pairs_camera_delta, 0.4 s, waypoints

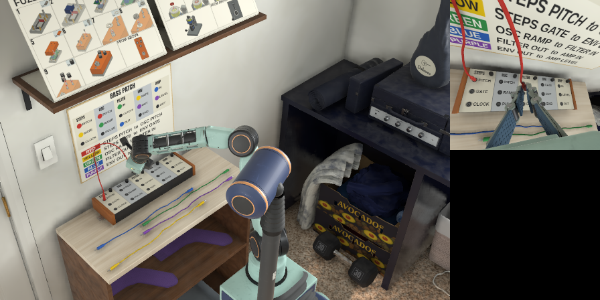R -342 75 2120, -21 30 93, 47 -81 37, 9. Base. Camera 1532, 1 -78 -62

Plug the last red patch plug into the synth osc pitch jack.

position x=-46 y=+26 z=+1 rotation rx=-8.4 ry=-11.3 rz=+21.1 grip=-9 | base forward=+0 left=+0 turn_left=+0.0
